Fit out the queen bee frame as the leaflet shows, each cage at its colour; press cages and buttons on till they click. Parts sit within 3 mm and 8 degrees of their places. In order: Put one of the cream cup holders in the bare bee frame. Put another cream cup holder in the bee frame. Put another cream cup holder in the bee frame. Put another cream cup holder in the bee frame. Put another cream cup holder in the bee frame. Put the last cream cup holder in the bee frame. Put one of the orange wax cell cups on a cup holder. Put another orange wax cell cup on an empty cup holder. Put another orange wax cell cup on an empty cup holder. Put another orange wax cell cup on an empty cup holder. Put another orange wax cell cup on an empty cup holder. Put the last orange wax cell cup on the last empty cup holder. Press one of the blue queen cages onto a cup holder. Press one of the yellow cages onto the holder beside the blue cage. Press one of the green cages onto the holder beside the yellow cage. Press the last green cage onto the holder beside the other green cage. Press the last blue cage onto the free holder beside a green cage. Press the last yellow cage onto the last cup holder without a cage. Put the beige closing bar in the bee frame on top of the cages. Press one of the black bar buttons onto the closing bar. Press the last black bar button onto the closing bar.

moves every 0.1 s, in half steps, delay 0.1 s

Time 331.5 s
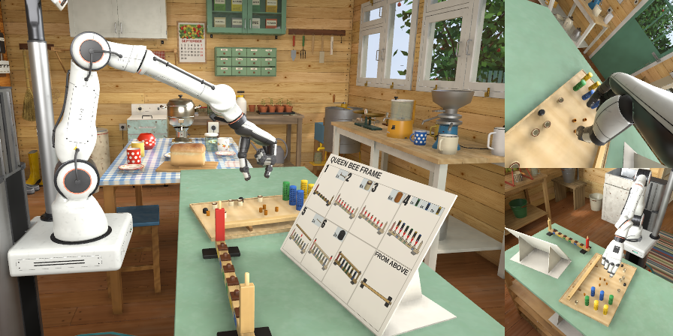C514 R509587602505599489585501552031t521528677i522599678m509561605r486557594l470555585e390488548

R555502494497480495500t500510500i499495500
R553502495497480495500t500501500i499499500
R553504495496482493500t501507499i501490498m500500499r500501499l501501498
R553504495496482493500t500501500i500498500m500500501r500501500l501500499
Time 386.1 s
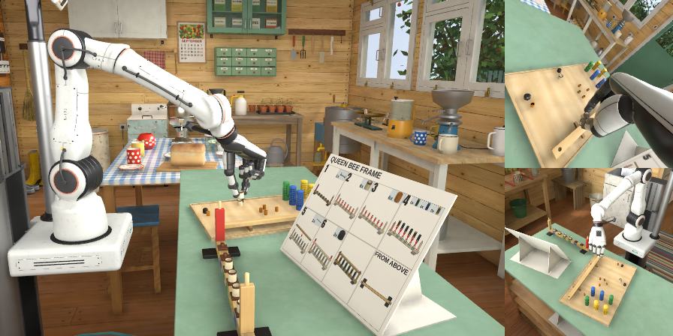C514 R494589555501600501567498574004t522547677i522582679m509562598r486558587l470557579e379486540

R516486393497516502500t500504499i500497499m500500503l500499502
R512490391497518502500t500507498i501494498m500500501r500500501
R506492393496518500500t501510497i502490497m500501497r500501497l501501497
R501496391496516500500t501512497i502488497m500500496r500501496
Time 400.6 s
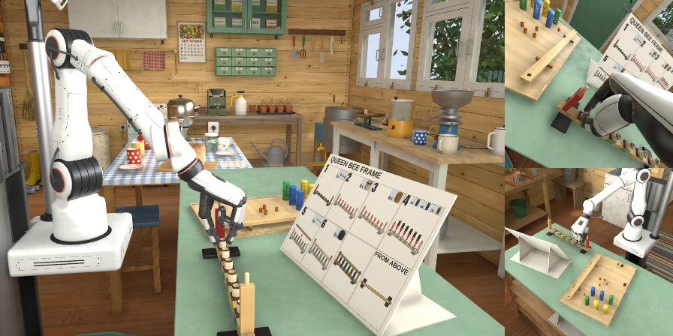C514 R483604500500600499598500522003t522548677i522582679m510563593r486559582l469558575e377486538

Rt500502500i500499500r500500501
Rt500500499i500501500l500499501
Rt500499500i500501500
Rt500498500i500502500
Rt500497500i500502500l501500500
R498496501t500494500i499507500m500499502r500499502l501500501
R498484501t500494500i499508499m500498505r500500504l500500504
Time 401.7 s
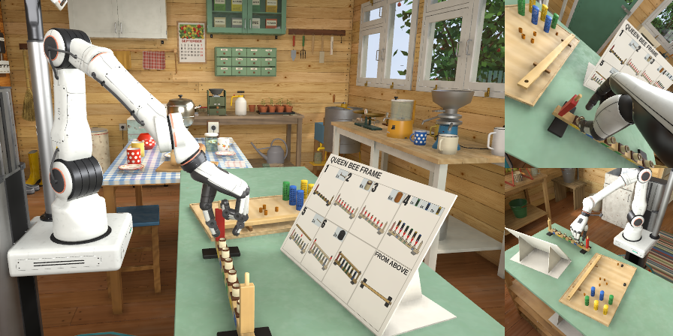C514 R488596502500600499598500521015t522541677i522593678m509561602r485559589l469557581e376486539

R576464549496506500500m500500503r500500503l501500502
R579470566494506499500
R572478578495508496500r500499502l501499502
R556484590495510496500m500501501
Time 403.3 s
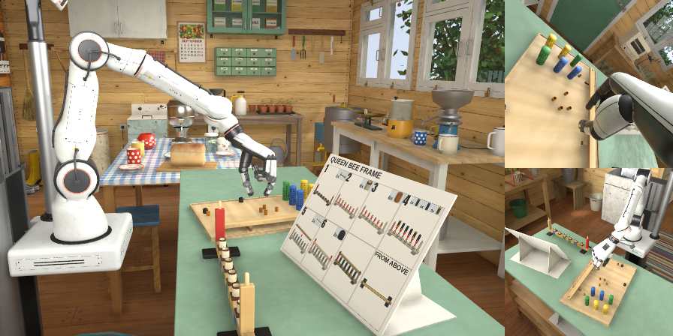C514 R507597583499599483600500497015t522541677i522593678m509562606r486557594l470555585e389488549

R504540556
R504534533
R502526515502500499500
R498516504
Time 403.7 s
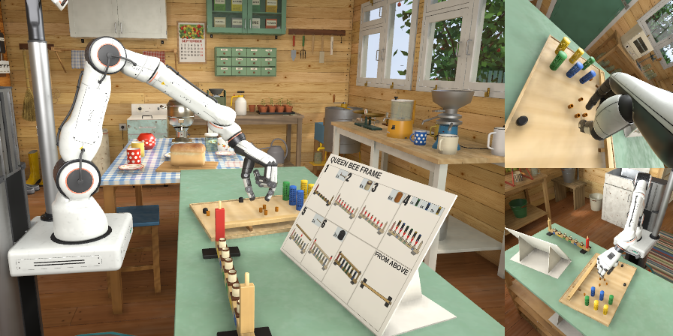C514 R508605591499598482600500495015t522541677i522593678m509562606r486557594l470555585e396490554

R497506502
hold
R498500501
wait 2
R501514502t500503500i500498500
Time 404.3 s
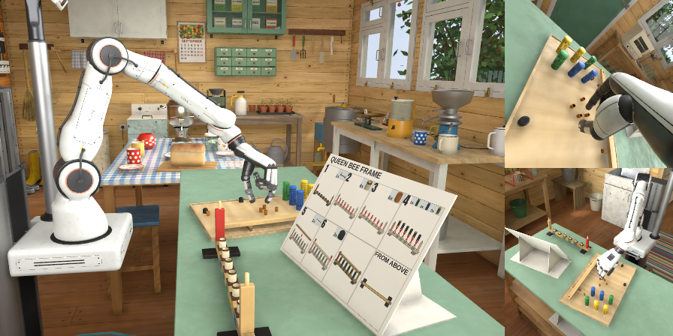C514 R508606591499599483600500495015t522541677i522593678m509562606r486557594l470555585e396490554

R504526500t500503499
R503532501t501514497i502487497m500500497r500500497l500501498
R500526500t500501500i500497500m499500500r501500500l500501500
R498520501t500508498i501492498m500500498r500500498l500500499
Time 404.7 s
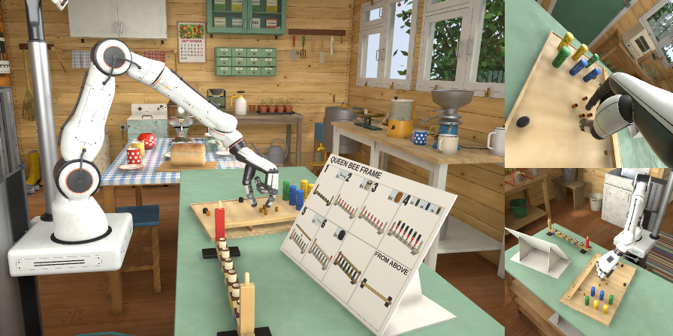C514 R509611591499598483600500495003t522549675i523585676m509562604r486557592l470556583e399491556

R498514501t499494502i499505502m500500502r500500501l500500501
Rm500500501
hold
Ri499504501r500500501
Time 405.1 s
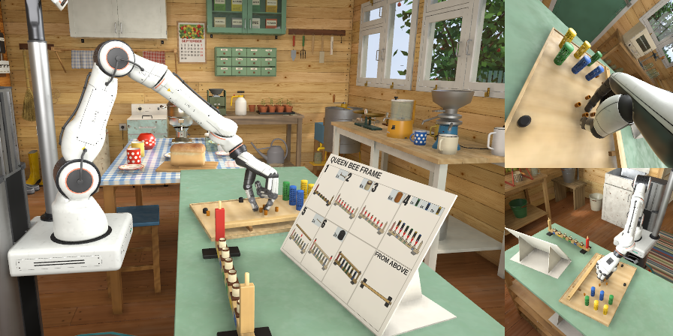C514 R509613591499599483600500495008t521545677i522587678m509562605r486557593l469556584e400492556

Rt500498500
Rt500503500i499499500
R498500501t500505500i500496500
hold
R498498501t500505500i500495500
Rt500505500i501495500
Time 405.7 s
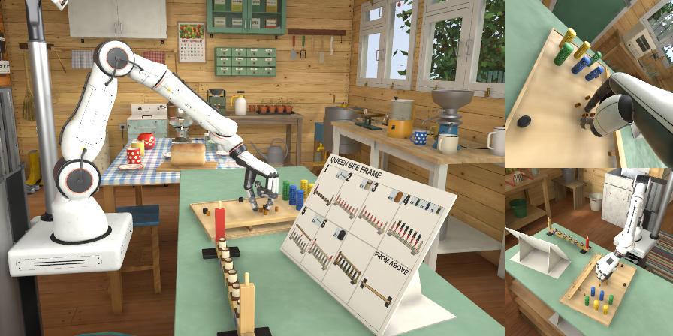C514 R509613591499599483600500495002t521549677i522584678m509562605r486557594l469556584e400492556

Ri501495500
Rt500501500i500499500
Rt500504498i500496498m500500499r500500499l501500499
R497498502499502498500t501505498i501495498m500499495r500500496l501501496
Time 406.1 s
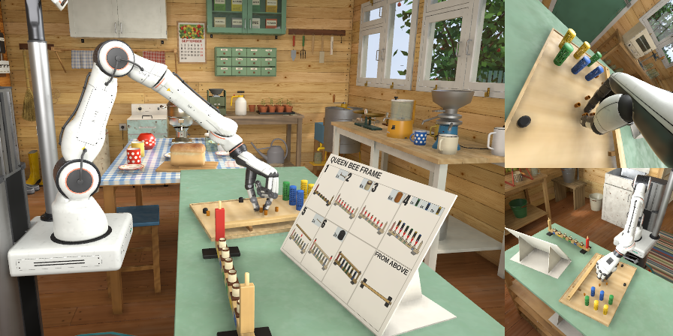C514 R509613591499599483600500495000t521551677i523581679m509562605r486557594l469556584e400492556

R497488499t501506498
R496476493500500500500m500500495r500500496l501500496
R495466473500496500500m500500495r500500496l500501497
R494460452498492501500i500495499r500500496l500501497
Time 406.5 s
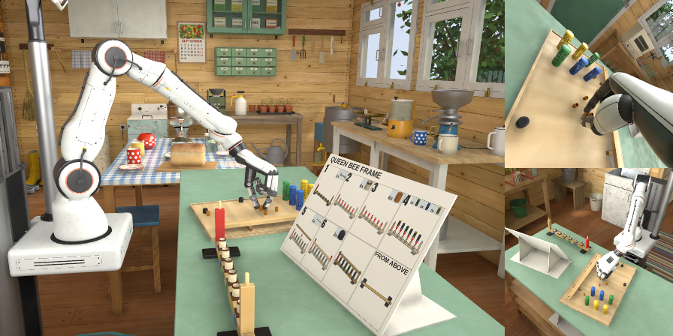C514 R509609589500598483600500495000t521552676i523581678m509562600r486557589l470556580e397490554

R491460428500490500500m500500496r500501497l500501497
R490464412500488500500
R488470401500486500500m500501498r499502498
R489472399500486500500
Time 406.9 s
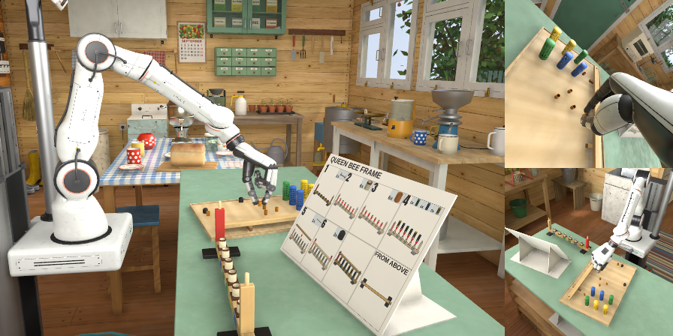C514 R507601572501598483600500504000t521552676i523580678m509562595r486558585l470558577e386487545

R490476400498488501500
R491478402498488501500
R490482405498488501500
R490484412497488499500
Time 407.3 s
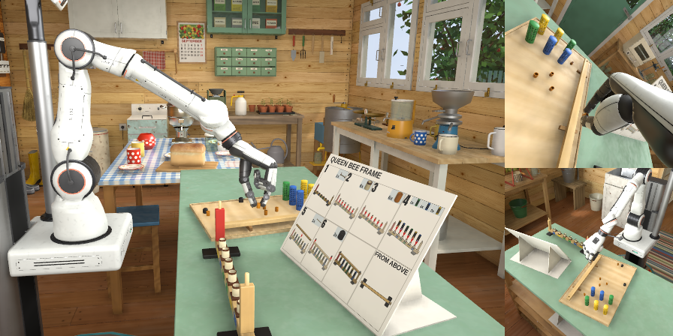C514 R506596550503599483599500514000t521552676i523580678m509563595r486559584l469558576e378486541

R490488419498488501500
R490488416498488501500
R492488415498488501500
R491488409498488501500
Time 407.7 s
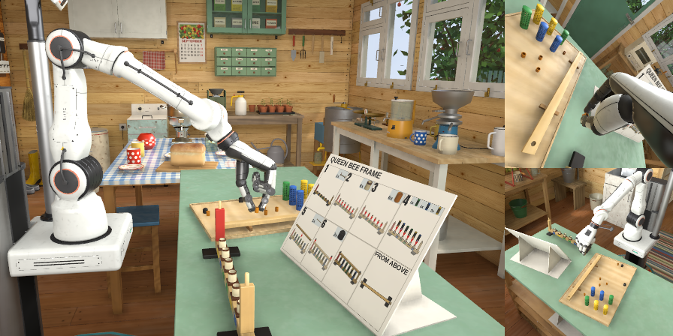C514 R505593532504598483597500523000t521552676i523580678m509563595r486559584l469558576e376486540

R489488403497488499500
R489490399497486499500
R488492397498486501500
R488492394498486501500
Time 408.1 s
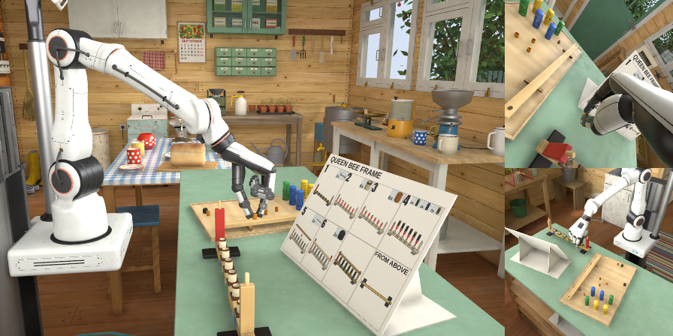C514 R503591510506598484594500533000t521552676i523580678m509563595r486559584l469558576e380486538

R488492394498484501500
R489494396498484501500
R491496395498486501500
R488496394498486501500
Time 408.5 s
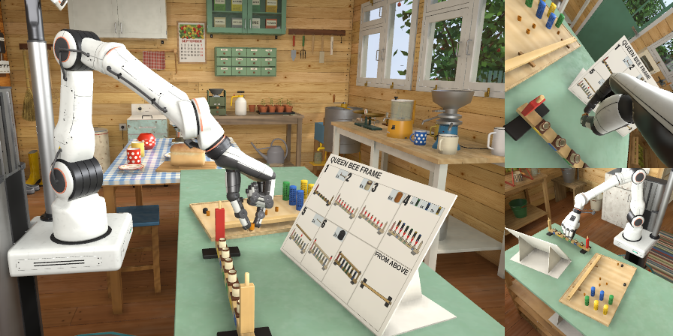C514 R501589487508598484590499544000t521552676i523580678m509563595r486559584l469558576e388488530

R487498393498486501500
R488500394498486501500
R490502393498486501500
R489504396498486501500
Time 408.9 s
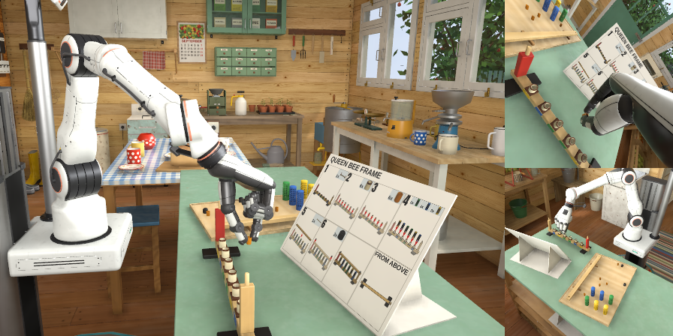C514 R500589463510598485584499554000t521552676i523580678m509563595r486559584l469558576e397493517

R488506394498486501500
R489510399498488501500
R491514402498488501500
R491520418498488501500
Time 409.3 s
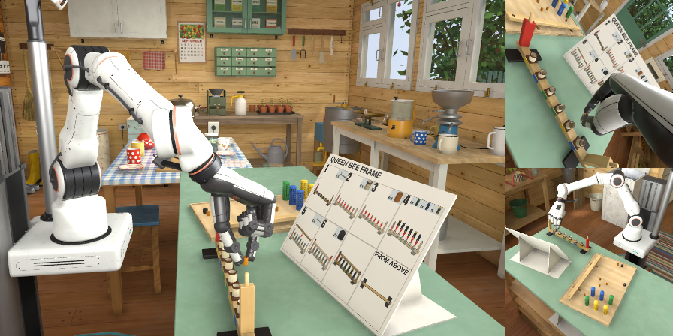C514 R498590440511598486578500562000t521552676i523580678m509563595r486559584l469558576e405502500

R492524434498492501500
R495524461498496501500
R496522482498498501500
R499514494
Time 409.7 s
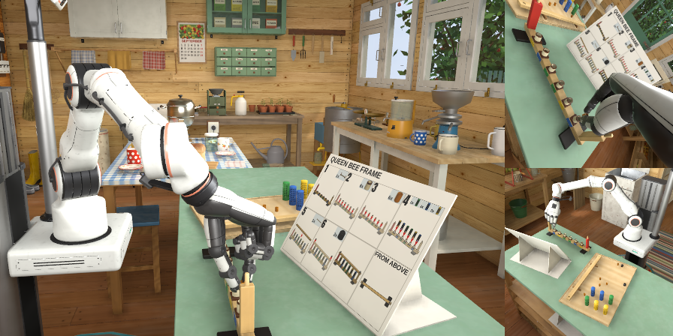C514 R497596427511599487574500567000t521552676i523580678m509563595r486559584l469558576e408510492

R499504498
hold
hold
R498500504
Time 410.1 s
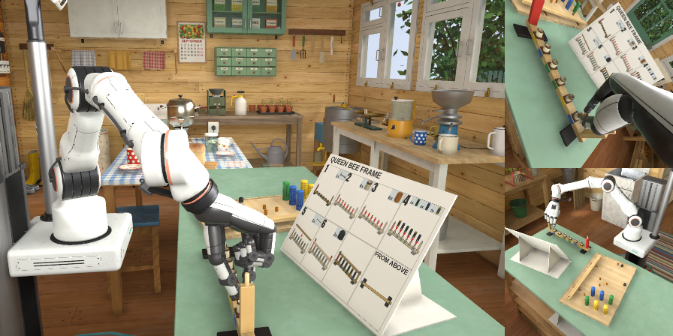C514 R497597427511598486574501567000t521552676i523580678m509563595r486559584l469558576e408510492

hold
hold
hold
Rt502505499r500501499
R498496504
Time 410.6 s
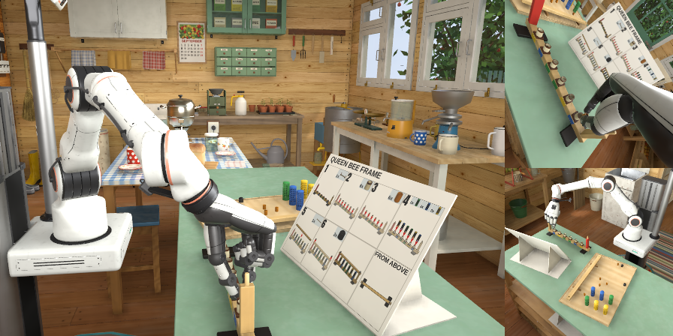C514 R497597427511598486574501567000t521552676i523580678m509563595r486559584l469558576e408510492

hold
hold
hold
R498506501502498499500
R499512503
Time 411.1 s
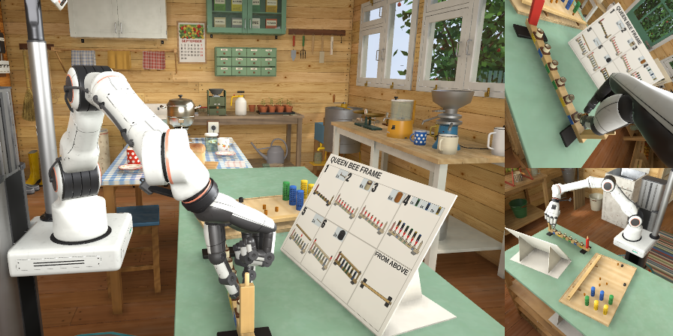C514 R497597427511598486574501567000t522552677i523580678m509563595r486559584l469558576e408510491

R499516503501498497500
R498512504
R497510502
R497506502
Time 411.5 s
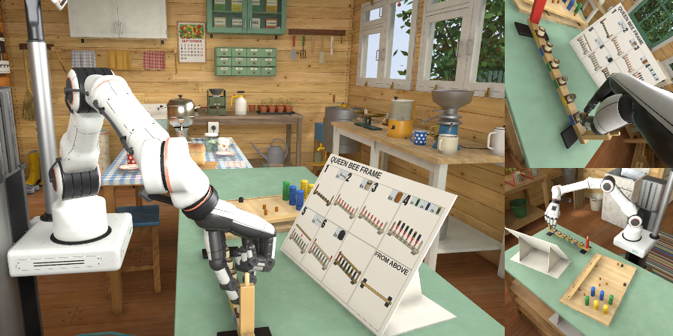C514 R498600427513598487573499568000t522552677i523580678m509563595r486559584l469558576e409511491

hold
hold
hold
Rt500503499i500498499
Rt500499500i500499500
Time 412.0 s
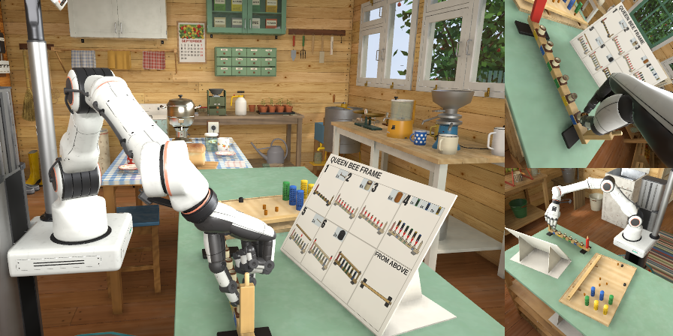C514 R497601427513598487573499568000t522552677i523580678m509563595r486559584l469558576e409511491

Ri500501500
R498500501500502500500t500499500i500502500
Rt500498500i499503500
R497496502t500497500i499504500
